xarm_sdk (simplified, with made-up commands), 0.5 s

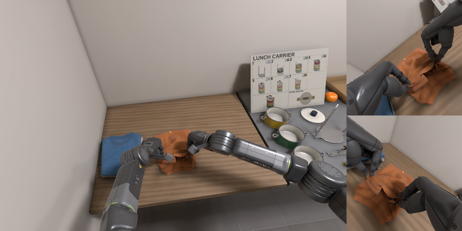R 715 71 57, 11 20 -97, 99 7 13, 0, tips 15 35 125, 25 50 126, 4 50 125, -10 43 56, -22 42 51. L 732 203 64, 9 -20 -98, -89 42 -17, 0, tips 15 -38 125, 23 -47 125, 8 -51 126, -10 -43 56, -22 -42 51. Base. Camera 242 279 764, 69 -20 -69, -32 -95 -4
right.set_servo_cartesian([714.7, 70.7, 56.8, 172.5, -10.7, 95.6])
right.set_gripper_position(0)
right.move_thumb(15.3, 35.4, 125.2)
right.move_index(25.4, 49.9, 125.6)
right.move_middle(3.7, 49.6, 125.4)
right.move_ring(-10.1, 42.6, 55.6)
right.move_little(-22.0, 41.8, 50.9)
left.set_servo_cartesian([731.9, 203.4, 64.0, -170.0, -8.0, -117.0])
left.set_gripper_position(0)
left.move_thumb(14.8, -37.8, 125.1)
left.move_index(23.4, -47.5, 124.7)
left.move_middle(8.4, -50.8, 126.1)
left.move_ring(-10.1, -43.4, 55.8)
left.move_little(-22.0, -42.0, 50.9)
base.move(0.0, 0.0, 0.0)

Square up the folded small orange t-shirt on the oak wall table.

right.set_servo_cartesian([696.9, 70.5, 63.1, 164.1, -9.6, 96.1])
right.move_thumb(17.4, 59.3, 116.1)
right.move_index(20.5, 37.8, 120.9)
right.move_middle(4.9, 39.8, 119.9)
right.move_ring(-10.3, 42.8, 55.3)
right.move_little(-21.4, 41.0, 51.3)
left.set_servo_cartesian([719.9, 207.6, 65.4, -163.0, -6.7, -116.8])
left.move_thumb(17.0, -61.4, 115.6)
left.move_index(20.6, -37.1, 120.4)
left.move_middle(5.4, -39.3, 119.7)
left.move_ring(-10.2, -43.6, 55.6)
left.move_little(-21.4, -41.4, 51.1)
